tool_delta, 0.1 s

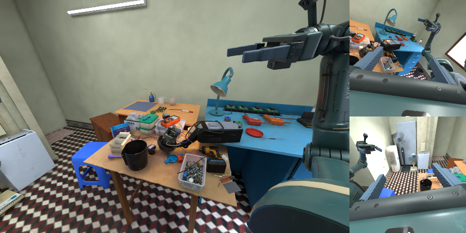R 157 -19 322, -98 13 13, 11 -14 98, 110. L -238 31 121, 77 8 63, 63 -22 -74, 110. Camera 576, 0 42 91, 100 0 0

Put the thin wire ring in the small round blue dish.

R501500502501501500500
